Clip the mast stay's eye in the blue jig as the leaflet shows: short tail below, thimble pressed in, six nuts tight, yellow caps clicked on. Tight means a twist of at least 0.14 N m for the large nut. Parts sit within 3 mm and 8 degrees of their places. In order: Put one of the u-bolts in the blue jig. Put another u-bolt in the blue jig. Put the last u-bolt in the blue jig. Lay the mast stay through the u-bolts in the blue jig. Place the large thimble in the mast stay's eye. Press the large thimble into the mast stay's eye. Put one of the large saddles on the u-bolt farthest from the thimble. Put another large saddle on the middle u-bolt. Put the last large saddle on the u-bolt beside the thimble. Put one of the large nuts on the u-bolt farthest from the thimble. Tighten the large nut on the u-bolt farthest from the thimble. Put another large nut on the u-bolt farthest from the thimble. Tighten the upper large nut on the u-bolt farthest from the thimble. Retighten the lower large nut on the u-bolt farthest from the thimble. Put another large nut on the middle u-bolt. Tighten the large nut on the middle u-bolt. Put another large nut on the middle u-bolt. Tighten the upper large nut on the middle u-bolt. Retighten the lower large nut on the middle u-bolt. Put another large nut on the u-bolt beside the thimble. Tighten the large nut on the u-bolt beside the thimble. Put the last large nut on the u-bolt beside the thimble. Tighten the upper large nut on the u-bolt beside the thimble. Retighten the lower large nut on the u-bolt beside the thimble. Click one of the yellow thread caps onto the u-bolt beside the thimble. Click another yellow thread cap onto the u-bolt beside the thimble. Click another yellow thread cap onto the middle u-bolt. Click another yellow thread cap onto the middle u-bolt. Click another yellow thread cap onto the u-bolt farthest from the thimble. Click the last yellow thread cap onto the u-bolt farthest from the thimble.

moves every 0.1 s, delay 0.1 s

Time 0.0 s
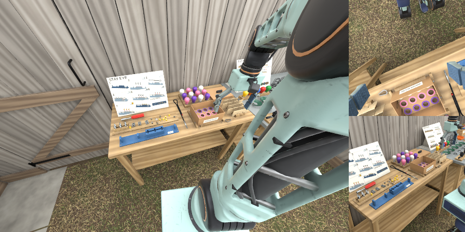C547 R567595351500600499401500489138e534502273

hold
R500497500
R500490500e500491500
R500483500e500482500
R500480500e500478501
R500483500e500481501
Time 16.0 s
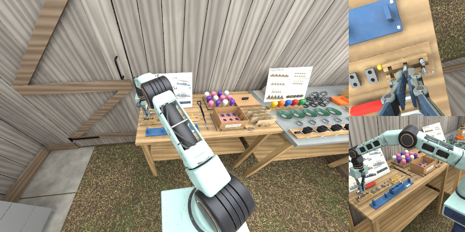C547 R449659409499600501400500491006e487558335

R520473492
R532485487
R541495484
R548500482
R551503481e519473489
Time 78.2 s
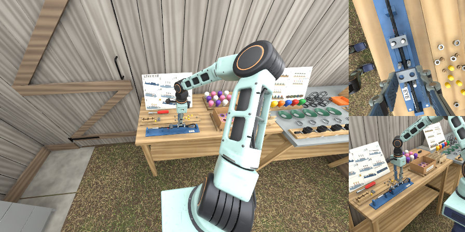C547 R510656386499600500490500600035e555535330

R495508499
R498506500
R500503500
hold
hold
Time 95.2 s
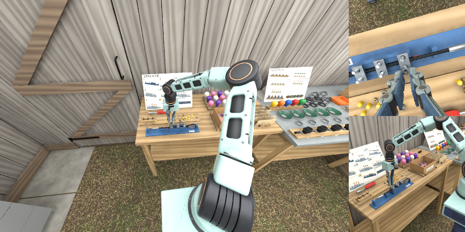C547 R495660389500600500401500490012e557550340

hold
hold
R500501500500500499504
R500503500
R500504500500500500500
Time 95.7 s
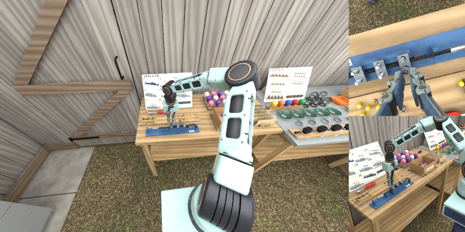C547 R495661389501600500401501489012e557550340

R500504500500503501500
R501502500500519501500e499498499
R502501500500536500500
R503501499500543500500e492489497
R503501498500544500500
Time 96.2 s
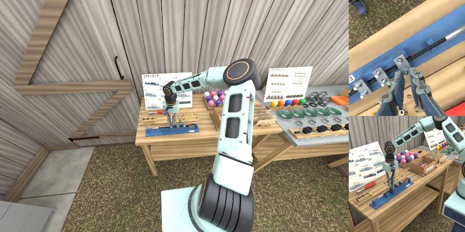C547 R496662389500600500406500534012e555548340

R502501498500544501500
R502501498500541500500e492491496
R501501499500526500500
R500501500500505500510
R498501501500479500505
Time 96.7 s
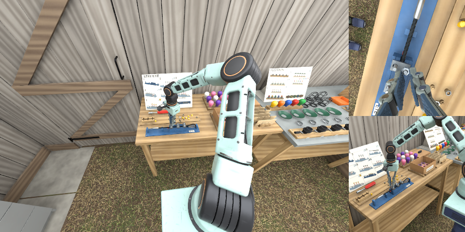C547 R497662388500600500437500578014e552544338

R497501502500457500500
R498500502500448499500e512515506
R497500502500447499500
R497501501500447500500
R496501500500447500500e510515504
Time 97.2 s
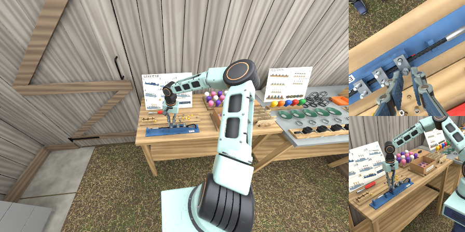C547 R495662389500600500400500496017e557551340

R496500499500448500500e510516504
R497501498500447500500e508514504
R497501498501447499500
R498501497501451499500e507512503
R499500498500469500500
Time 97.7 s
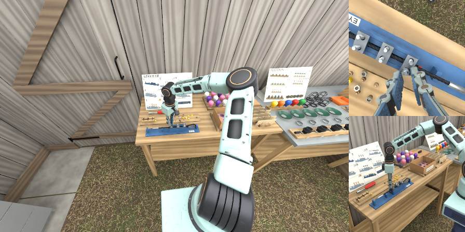C547 R494663388500600500448501415017e561558342

R500500500500494500491
R500500502500521500500
R501500502500543500500
R503500503500552501500e493488497
R503500502500553501500
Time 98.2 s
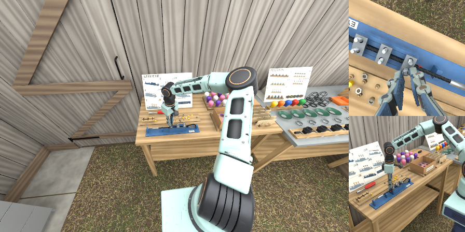C547 R494663388500600500422500437013e560556342

R504500501499553501500e493489497
R503500500499554500500e493488496
R503500500500554500500
R503500499500553500500e490486495
R503500498500553500500
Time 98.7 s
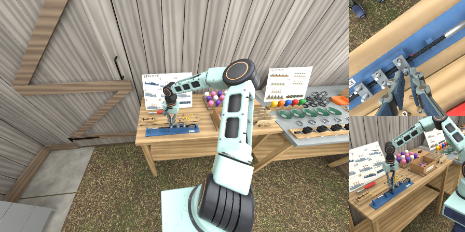C547 R496663389500600500406500533012e555549340

R503500498500549500500e490487495
R501499499500530500500
R500499500500510500500
hold
hold
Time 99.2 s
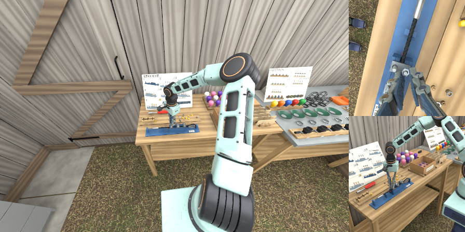C547 R497663388500600500439500579012e551544338

hold
hold
R500499500
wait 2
R499499501500478500510
R498499502500455500506e511512505
R497500502500448500500
R497501501500447500500e511515505
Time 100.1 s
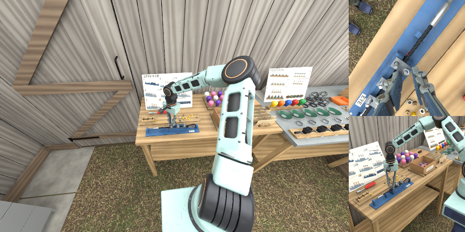C547 R496663389500600500407500537018e555548340

R496500500500446499500
R497500500500446499500e510515504
R497500499500447500500
R497501498500447500500e510514503
R496500497500447500500
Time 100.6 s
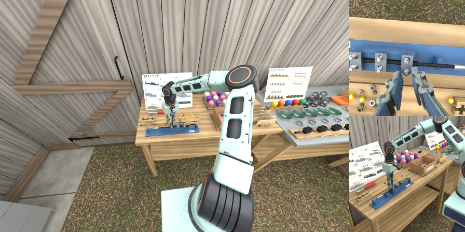C547 R494662388500600500414500449018e559554341

R498501497500451500500e507512503
R499500499501469500500
R500500499500492500491
R500500501500521500500
R502500503500543500500e493492499
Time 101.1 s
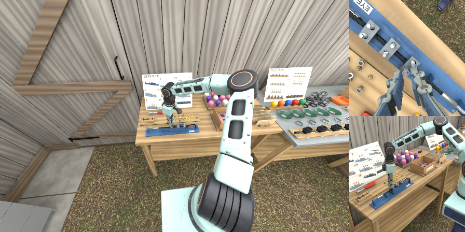C547 R494663388500600500444500417013e561558342

R503500503500553500500
R503500502500554500500e493488497
R503500501500553500496
R503500501500554501504
R503500500500553501500e492487496
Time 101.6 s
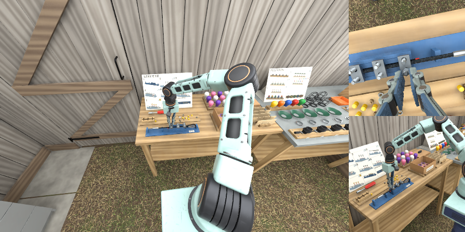C547 R495663389500600500400500502013e557551341

R503500499500554500500
R503500499500553500500e490487495
R503500498500550500500
R502500499500531500500
R500500500500508500510
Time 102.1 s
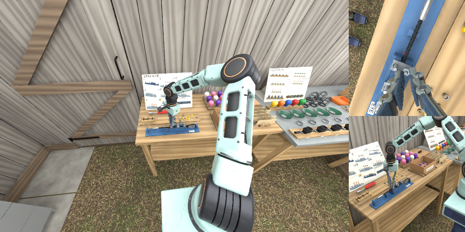C547 R497662388500600500436500577012e552545338

R499500501500479500505e507507503
R498500502500457500500
R497500502500448500500e512515505
R496500502500446500500
R497500501501446500500e510515505
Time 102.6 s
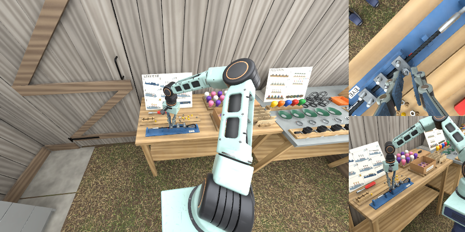C547 R496662389500600500404500528018e555549340

R497500500501446499500
R497501498500446499500e508514504
R496500498500446500500
R497500498500447500500e508513503
R498500497500451499500
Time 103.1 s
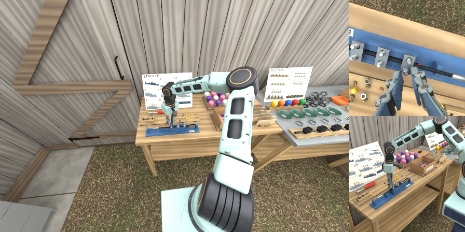C547 R494662388500600500433500426018e561558342

R498501498500469500500
R500500500500493500491
R501500502500521500500e498497499
R501500502500543500500
R503500502500552500500e494489497
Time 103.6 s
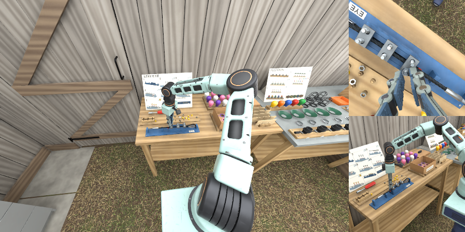C547 R494662388500600500429500430013e560557342

R503500502500553500500
R503500501500554501496e493488497
R503500501500553500500
R503500500500553500500e492487496
R503500499500553500500
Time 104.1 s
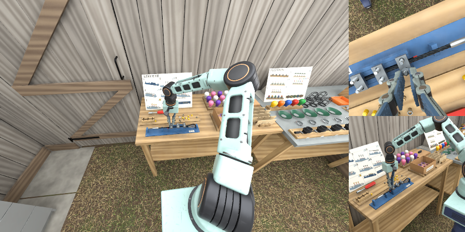C547 R496663389500600500403501522012e556550340

R503500498500554501500
R503500498500550501500e491487495
R501500499500531500500
R500500500500510500500
hold
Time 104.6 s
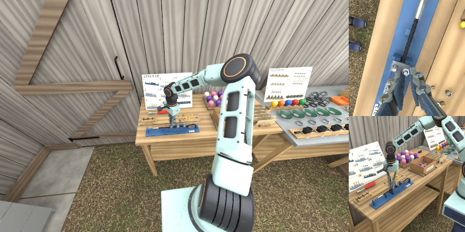C547 R497663388500600500438500579012e552545338

hold
hold
hold
R500500501500500500504
R500501501
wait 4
R499501501501478500510
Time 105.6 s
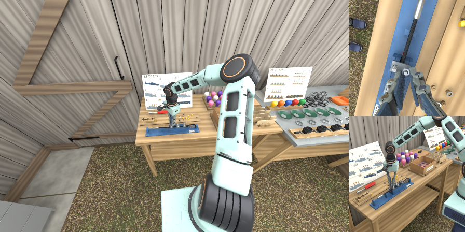C546 R497663388500600499439500579012e552545339

R498501502501455500505e511512504
R497501502500448500500
R497500502500448500500e511515505
R496500500500446499500
R497500499501446499500e509514504
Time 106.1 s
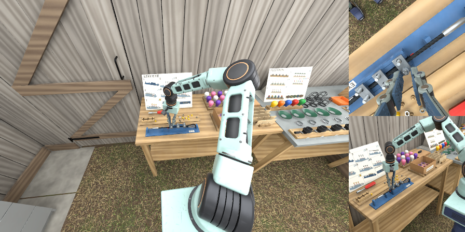C547 R496663389500600500402500518018e556551340

R496500499501447500500
R497500498500448500500e507514504
R497500498500447499500
R498500497500451499500e506512503
R498500498500468500500
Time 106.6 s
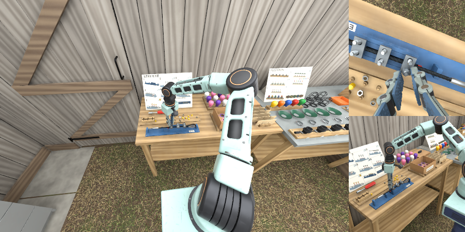C547 R494663388500600500433500426018e561557342

R500501500500492500491
R501500501500521500500
R502500502500543500500e494490498
R502500503500553501500
R503500502500554501500e493488497
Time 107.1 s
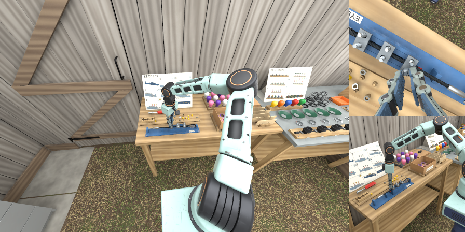C547 R494663388500600500429500429013e561557342

R503500501500553500500
R503500501500552500500e492487496
R503500500500553501500
R504500499500554501500e492486495
R503500499500554500500e491486495
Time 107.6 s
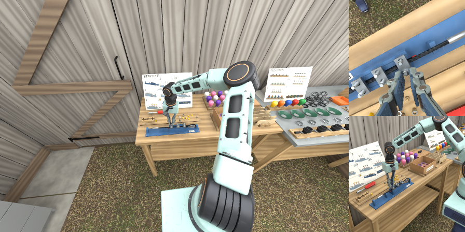C547 R496663389500600500406500533012e555549340

R502500499500549500500
R501499499500530500500
R500499500501508500510
R499499502501480500505e506506502
R498499502500457500500
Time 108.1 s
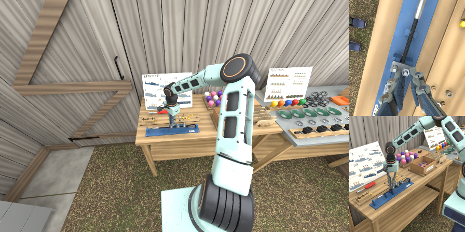C547 R497663388500600500434500575017e553546339

R498501502500448500500e512516506
R497501501500447499500
R496500500500447499500e509515505
R496500500500446500500e510516504
R497500499500447500500e509514503
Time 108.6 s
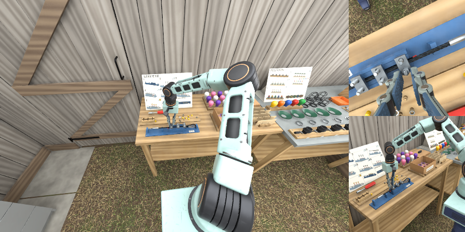C547 R495663389500600500401500487017e559554341

R497500498500447499500
R497500497500447499500e507512503
R498501497500450500500
R499501498500469500500
R499500500500493500492
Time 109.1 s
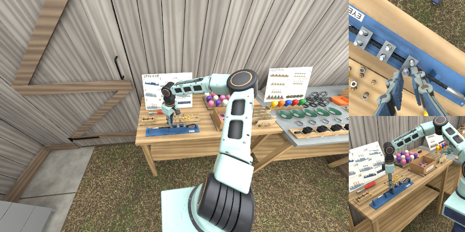C547 R494663388500600500453500412017e562560342

R500499501500521500500e497497500
R502500503500543500500
R503500503500552500500e494488497
R503500502500553500500
R504500501500554501496e493487496
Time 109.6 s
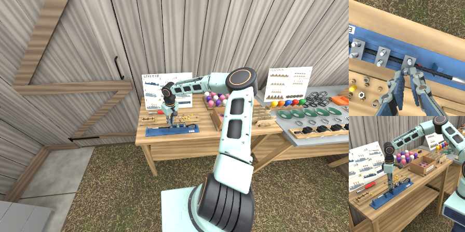C547 R494663389500600500412500453013e559555342

R504500501500554500504e494487496
R503500500500554500500e492487496
R503500499500553500500
R503500499500554500500e490485494
R503500498500550500500
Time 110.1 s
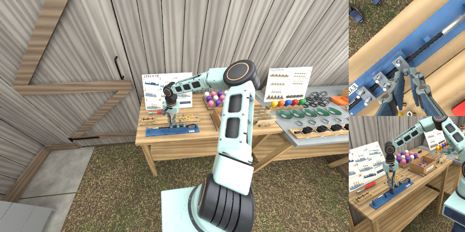C547 R496663388500600500414500551012e554548339

R501500499500530500500
R500500500501511500500
hold
hold
R499500502500477500510e508508503
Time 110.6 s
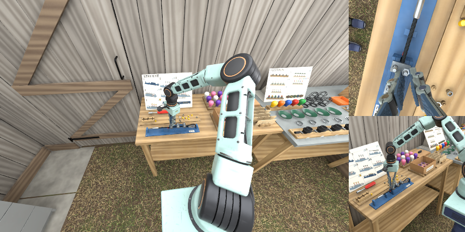C547 R497663388500600500439500579012e552545338

R497500503500455500505
R497500502500447500500e512515505
R497500501500446499500
R497500500500447499500e510515505
R496500499500447500500
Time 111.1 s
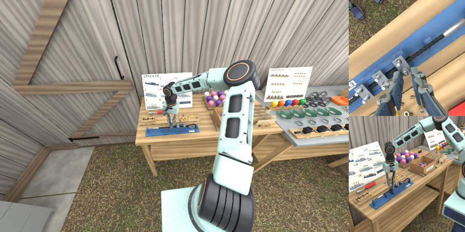C547 R495663389500600500400500507018e558553341

R497500499500447500500e509513503
R496500498500447500500
R497500497500447500500e508514503
R498500497500450500500
R499500498500469500500
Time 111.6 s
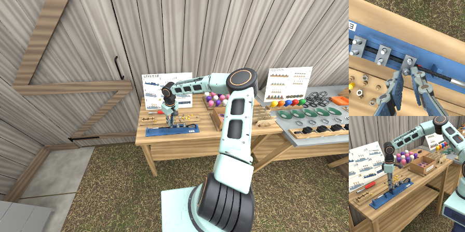C547 R494663388500600500440500420018e562560342

R499500500501493500491
R501501501500521500500e497497500
R502500502500543500500
R503500503500552500500e493489498
R503500503500554500500
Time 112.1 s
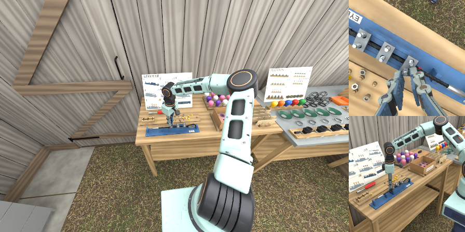C547 R494663388500600500423500437014e560557342

R503500502500554501495e493488497
R503500501500553500500
R504500499500553500500e492487496
R503500499500554501500e492487495
R503500498500554501504
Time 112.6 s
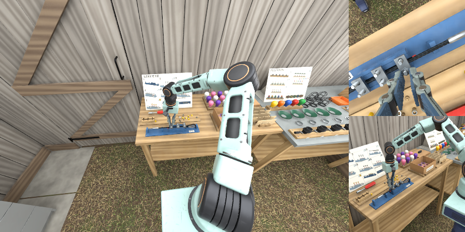C547 R496663389500600500405500532012e556550340

R503500498500550500500e489486495
R501499499500531500500
R500499500500507500510
R499499501500479500505
R498500502500457500500e510513505
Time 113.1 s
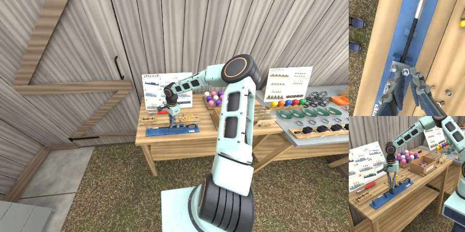C547 R497663388500600500437500578013e553546338

R497501502500449500500
R497500502500446499500e510515505
R496500500500446499500
R496500500500446500500e509514504
R496500499500448500500e509514504
